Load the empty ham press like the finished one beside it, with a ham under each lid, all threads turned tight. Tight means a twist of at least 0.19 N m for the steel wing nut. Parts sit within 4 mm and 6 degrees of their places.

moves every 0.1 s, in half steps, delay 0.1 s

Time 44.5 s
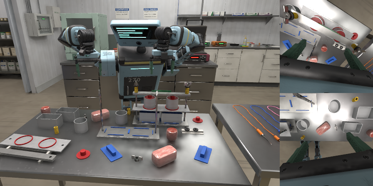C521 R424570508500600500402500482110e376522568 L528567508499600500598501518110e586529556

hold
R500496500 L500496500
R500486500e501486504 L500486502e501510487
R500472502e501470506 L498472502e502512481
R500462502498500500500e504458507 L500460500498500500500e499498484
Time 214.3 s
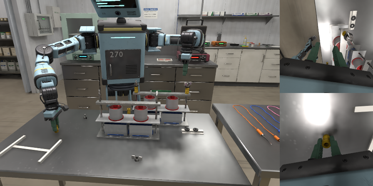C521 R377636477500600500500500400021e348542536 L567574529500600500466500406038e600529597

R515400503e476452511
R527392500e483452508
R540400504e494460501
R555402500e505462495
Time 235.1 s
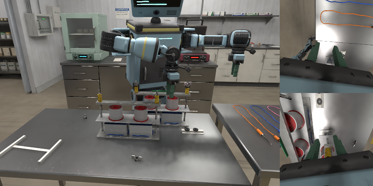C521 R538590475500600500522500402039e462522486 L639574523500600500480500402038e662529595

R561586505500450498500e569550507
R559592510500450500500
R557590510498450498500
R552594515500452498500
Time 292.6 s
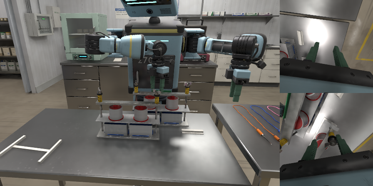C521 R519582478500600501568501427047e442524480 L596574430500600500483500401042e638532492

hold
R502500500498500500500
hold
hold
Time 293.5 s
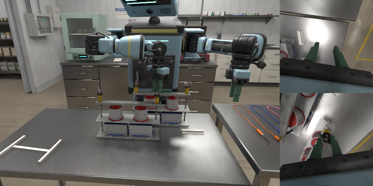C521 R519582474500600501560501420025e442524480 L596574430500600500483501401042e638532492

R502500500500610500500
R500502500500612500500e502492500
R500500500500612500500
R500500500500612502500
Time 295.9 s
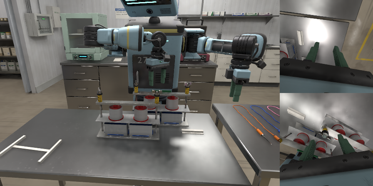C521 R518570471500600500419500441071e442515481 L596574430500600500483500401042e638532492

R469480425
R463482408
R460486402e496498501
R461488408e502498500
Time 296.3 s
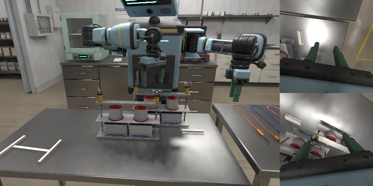C521 R511566454501600501419501441090e439515482 L596574430500600500483500401042e638532492

R466490419500500500500e508500498
R473492434
R481494449
R487496468
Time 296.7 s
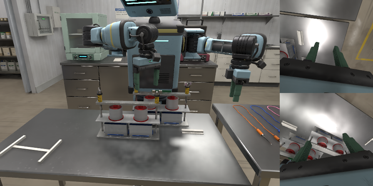C521 R504564438501600501419501441090e441515482 L596574430500600500483500401042e638532492

R495498485 L500500500
hold
hold
hold
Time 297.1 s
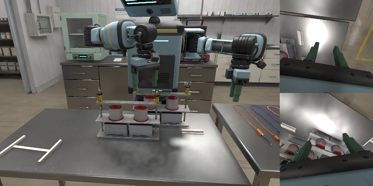C521 R503564435501600501419501441090e442515481 L596574430500600500483500401042e638532492

hold
hold
hold
hold
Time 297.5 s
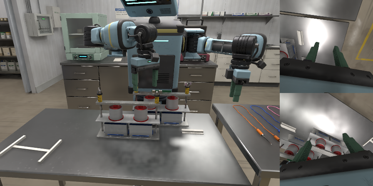C521 R503564435500600501419501441090e442515481 L596574430500600500483500401042e638532492

hold
hold
hold
hold
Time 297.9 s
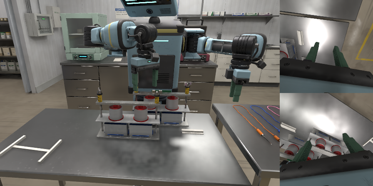C521 R503564435500600501419501441090e442515481 L596574430500600500483500401042e638532492

done
